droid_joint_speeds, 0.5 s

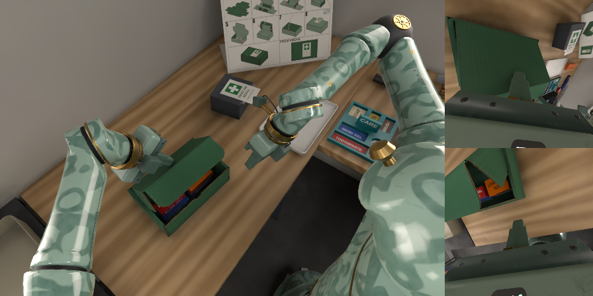R joints 126 50 -101 135 -112 78 76, 431 -120 140, 29 29 -91, -14 -93 -33, 0. L joints 118 21 -99 72 -75 83 16, 583 12 179, -7 -53 -84, -10 -84 54, 0. Torso joints 229. Base. Camera 261 198 724, 36 -44 -82, -80 -60 -2

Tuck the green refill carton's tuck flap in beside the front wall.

[-0.28, -0.45, 0.16, -0.42, 0.34, -0.20, -0.09, 1.00, -0.09, -0.02, -0.01, 0.02, -0.03, -0.11, 0.04, 1.00, 0.000, 0.000, 0.000, 0.000]
